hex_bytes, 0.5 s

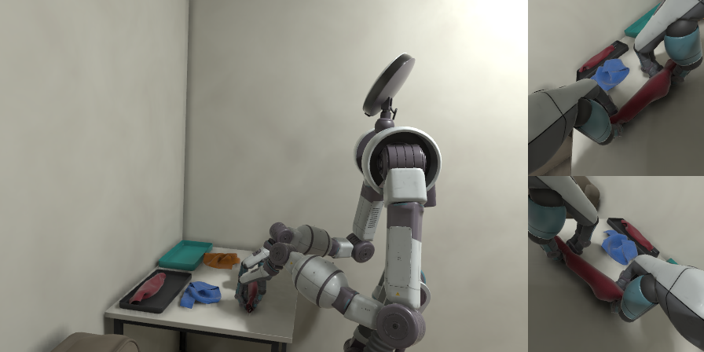R -8 685 1447, 0 100 0, -98 0 -19, 4, tips 21 48 150, 30 72 152, 6 74 153. L -9 682 1286, 0 100 0, 98 0 -22, 6, tips 23 -46 152, 29 -74 154, 6 -71 153. Base. Camera 704, 1 14 99, 100 -6 0

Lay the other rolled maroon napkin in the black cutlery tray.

7F5812728800800800FED8008008008008008008007F17FE7FE7F471B800800800FFF8007E77FA800800800800800800800800800
